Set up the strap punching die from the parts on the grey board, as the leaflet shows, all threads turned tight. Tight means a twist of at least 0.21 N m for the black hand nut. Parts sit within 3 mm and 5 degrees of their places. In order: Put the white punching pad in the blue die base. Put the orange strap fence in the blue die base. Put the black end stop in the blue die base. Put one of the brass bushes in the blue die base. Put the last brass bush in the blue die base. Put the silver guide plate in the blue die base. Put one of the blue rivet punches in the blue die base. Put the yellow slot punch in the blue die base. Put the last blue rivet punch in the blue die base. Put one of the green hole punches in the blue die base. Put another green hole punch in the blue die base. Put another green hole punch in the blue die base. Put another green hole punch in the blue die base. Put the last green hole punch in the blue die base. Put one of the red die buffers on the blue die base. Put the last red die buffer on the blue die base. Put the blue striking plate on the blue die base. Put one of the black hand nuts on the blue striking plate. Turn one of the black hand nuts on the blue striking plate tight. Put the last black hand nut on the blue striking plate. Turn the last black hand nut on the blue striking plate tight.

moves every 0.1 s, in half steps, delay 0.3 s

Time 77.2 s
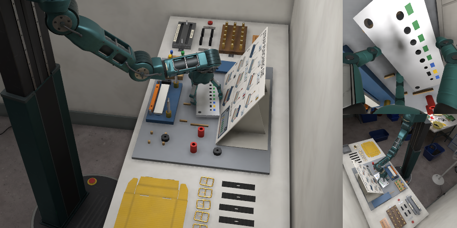C542 R525827640500600499545499411096t500455652i569540652m463522652e468767613

hold
R500490500e499492498
R500476500e499478498
R502458499i458476502e500464500
R500446500e500460500
R498438501e499460498
R498444501e497460500
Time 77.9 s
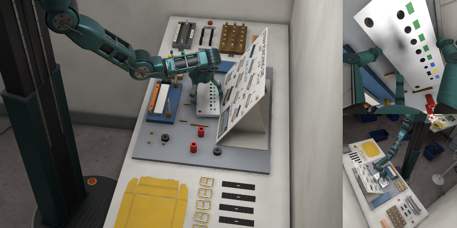C542 R525825640499600499545500411095t500456652i570540652m463521652e468764613

R500454500e499460498
R499458498e499462498
R499458498e499462498
R500456500e499460498
R500460500500500497500e500460500
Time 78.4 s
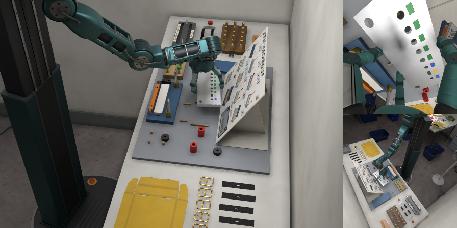C542 R525811641500600500545500411094t500456652i570540651m464521652e469753613

R500472500e499464498
R497488500
hold
hold
hold
